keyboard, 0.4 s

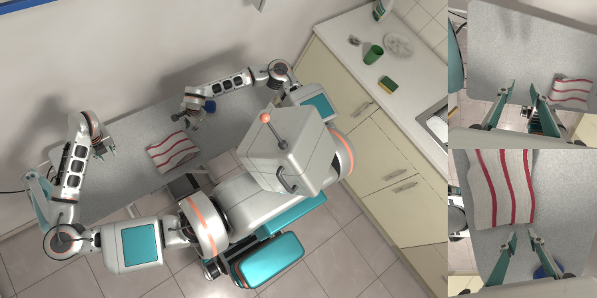R 50 1213 645, 0 100 0, -71 0 70, 31. L -268 1111 448, 7 100 5, 83 -9 55, 41. Camera 2141, 15 90 41, 99 -17 0

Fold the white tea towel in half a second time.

R> a16 f8 w6 q2 z12
